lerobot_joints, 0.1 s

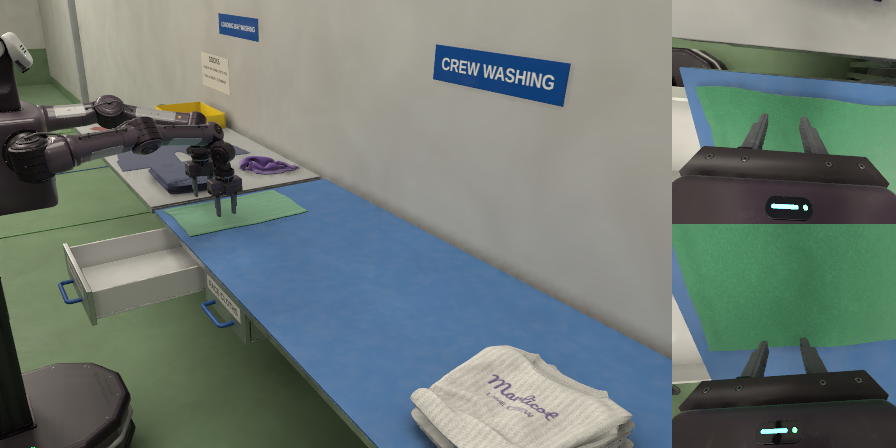R joints 96 -6 -130 31 -72 37 41, 655 -92 878, 0 0 -100, 100 -2 0, 45. L joints 96 -2 -129 29 -74 36 33, 661 133 879, 0 0 -100, 100 -2 0, 45. Torso joints 687. Base. Camera -88 -1836 1629, 52 76 -39, 83 -56 2
{"right_j1.pos": 96.1, "right_j2.pos": -5.5, "right_j3.pos": -129.7, "right_j4.pos": 30.7, "right_j5.pos": -72.1, "right_j6.pos": 37.2, "right_j7.pos": 41.4, "right_grip.pos": 41, "left_j1.pos": 95.6, "left_j2.pos": -1.7, "left_j3.pos": -128.6, "left_j4.pos": 29.5, "left_j5.pos": -73.9, "left_j6.pos": 36.0, "left_j7.pos": 33.3, "left_grip.pos": 41, "t1.pos": 686.7, "forward.pos": 0.0, "left.pos": 0.0, "turn_left.pos": 0.0}

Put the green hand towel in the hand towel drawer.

{"right_j1.pos": 96.1, "right_j2.pos": -5.6, "right_j3.pos": -129.7, "right_j4.pos": 30.7, "right_j5.pos": -72.1, "right_j6.pos": 37.3, "right_j7.pos": 41.4, "right_grip.pos": 41, "left_j1.pos": 95.6, "left_j2.pos": -1.5, "left_j3.pos": -128.4, "left_j4.pos": 29.8, "left_j5.pos": -73.9, "left_j6.pos": 35.7, "left_j7.pos": 33.4, "left_grip.pos": 41, "t1.pos": 686.7, "forward.pos": -0.1, "left.pos": -0.1, "turn_left.pos": 0.0}
